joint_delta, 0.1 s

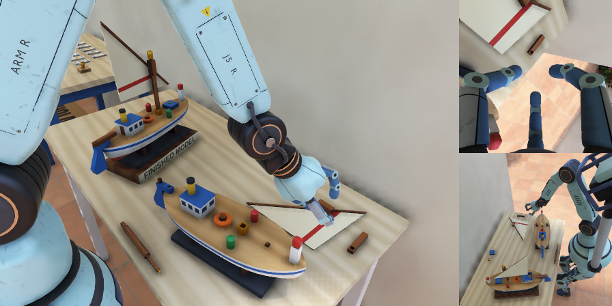R joints 24 19 131 -6 -14 51, 451 -211 161, 54 -26 -80, 25 -86 45, 44, tips 0 -30 146, 26 15 147, -26 15 147. Torso joints 278. Base. Camera 7 -449 614, 53 63 -57, 76 -65 -1

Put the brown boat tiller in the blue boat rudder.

R497549397499611379501t500500500i500500500m500501500
